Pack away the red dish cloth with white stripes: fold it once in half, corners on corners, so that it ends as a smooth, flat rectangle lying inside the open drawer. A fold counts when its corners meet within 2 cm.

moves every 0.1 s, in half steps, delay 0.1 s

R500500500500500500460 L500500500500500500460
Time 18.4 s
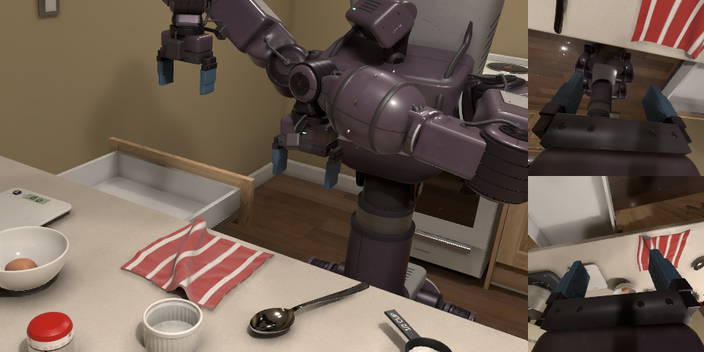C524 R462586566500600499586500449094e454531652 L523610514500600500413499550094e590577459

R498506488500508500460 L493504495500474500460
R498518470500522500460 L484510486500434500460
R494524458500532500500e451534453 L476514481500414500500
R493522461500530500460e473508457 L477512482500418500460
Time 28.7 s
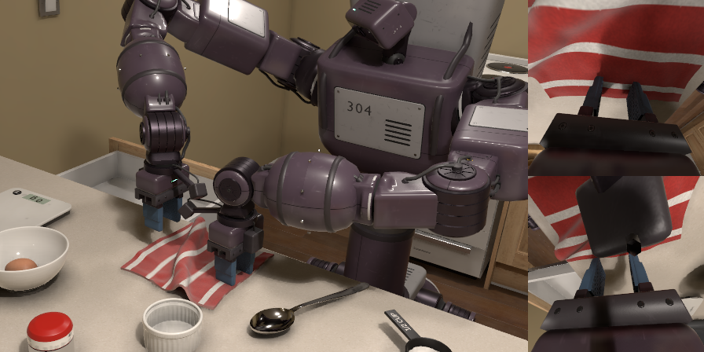C524 R459638514500600500445499417039e440550588 L493649490500600500559500581040e576595466

Re477528512 Le493526470
R500498500e477532512 Le491530469
Re476534510 L500502500e491532469
R501502497e479532507 L500506500e491528473
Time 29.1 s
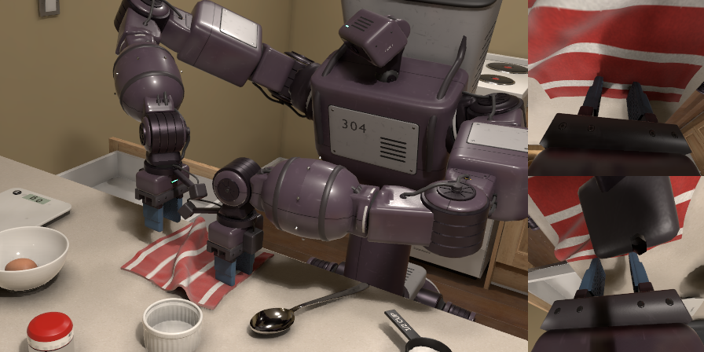C524 R459639514500600500445499417039e435556589 L493649490500600500559500581040e575601460

R499502498e484526504 L500506500e492532480
R499502498e489516501 Le495534491
hold
hold
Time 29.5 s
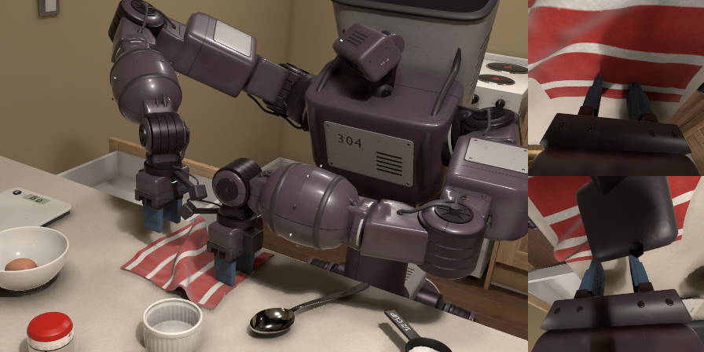C524 R459639514500600500445499417039e432561591 L493649490500600500559500581040e573607456

hold
R500504500
hold
R499512498 L500502500
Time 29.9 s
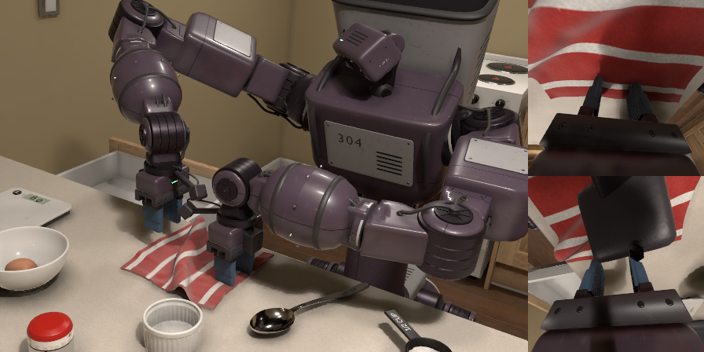C524 R459639514500600500445499417039e432561591 L493649490500600500559500581040e573608456

R496530493502500499500 L500494500
R494546489 L501490502e500508500
R496546488 L505492504e501516502
R499538494 L505502506500502500500e502520504
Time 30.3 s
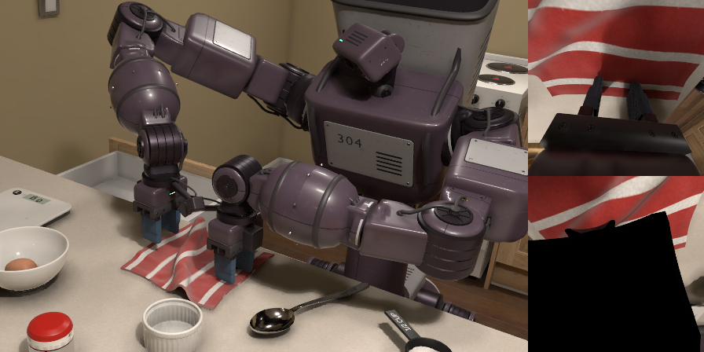C524 R458645512500600501445500417039e432562588 L493648490500600500559500581040e573608456

R498528496 L505514504
R498520501 L501518502
L500514500
hold
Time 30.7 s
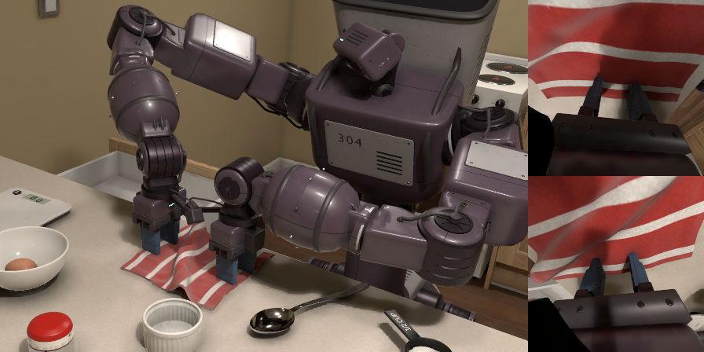C524 R458650512500600500445500417039e432564585 L494649491500600500559500580040e573611457

hold
R500506500499500498490 L499508498500500500490
R500506500499500498490 L499508498500500500490
R500506500502500499490 L500508500500500500490
hold
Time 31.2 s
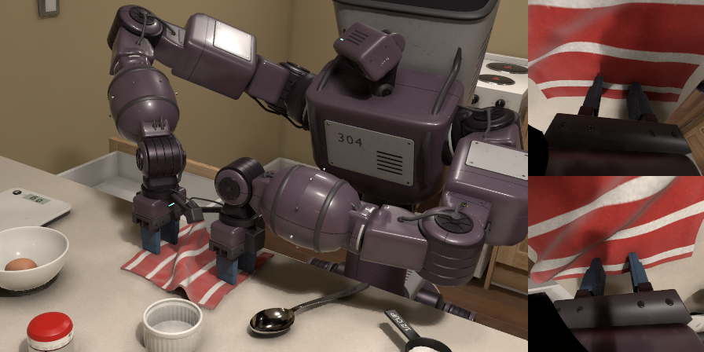C524 R458650512500600499445500417039e432564585 L494649491500600500559500580040e573611457

R500506500502500499490
R500506500500500500490 L499508498501500497490
R500506500500500500490 L499508498501500497490
R498506501500500500490 L499508498500500500490
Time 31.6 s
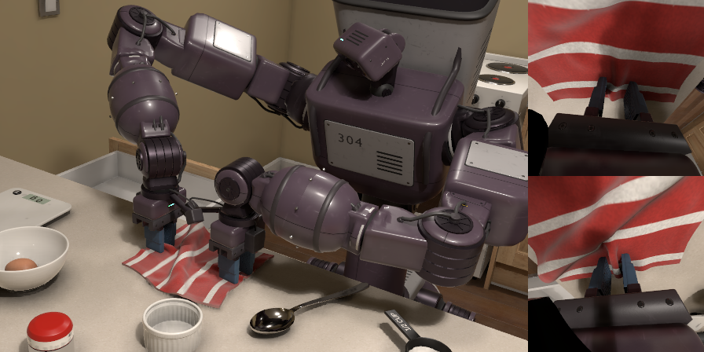C524 R458650512500600500445500417013e432564585 L494649491500600500559500580030e573611457

R498506501500500500494
R498506501500500500495
L499508498499500498490
R500506500502500499500 L499508498499500498490
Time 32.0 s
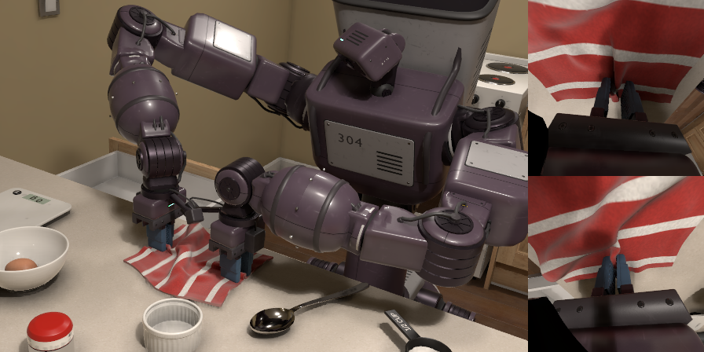C524 R458650512500600499445500417008e432564585 L494649491499600500560500580014e573611457

L499508498500500500494
L499508498502500499494
L502508499
hold
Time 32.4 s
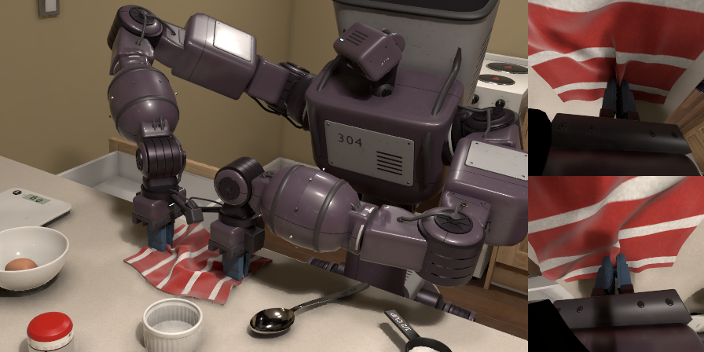C524 R458650512500600500445500417008e432564585 L494649491500600500559500580006e573611457

hold
L499508498500500500490
hold
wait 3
R482474500494508505500 L483476480491506505500
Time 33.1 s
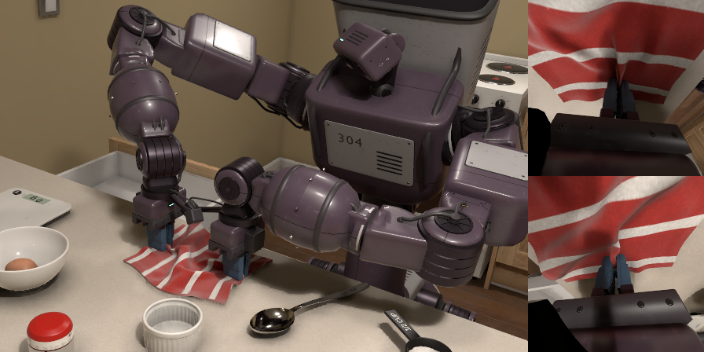C524 R458650511500600500445500417008e432564585 L494649491500600500559500580005e573611457

R463442499485514510500 L467442463484512508500
R453418495480516513500e496478558 L454418454481514512500
R453420493482516514500e496486549 L453418457481514512500
R451428487487516514500 L445428454484512513500
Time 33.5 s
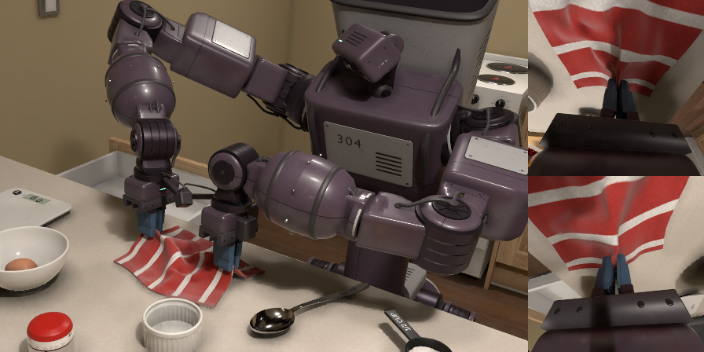C524 R452640511494599491439490421008e431561592 L488640485495600492564509576005e571604456

R446436483487514514500 L438434453485512515500
R445436481486514512500 L432434456485512515500
R445442481487514514500 L433438458485512515500
R444466479490512512500 L433462458489510513500
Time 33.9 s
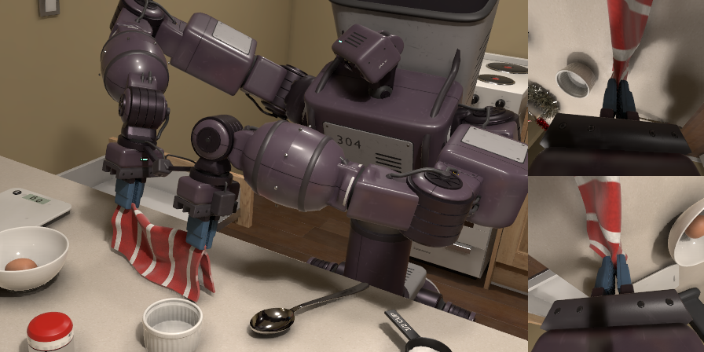C524 R441625508484597482433476430008e431559599 L476625476485597483569523569005e565594459

R445490477492508511500 L433490458490508512500
R446506474492508511500 L434508460492506511500
R450512477492508511500 L437514465490506512500
R463522485490508512500 L452524477489506513500
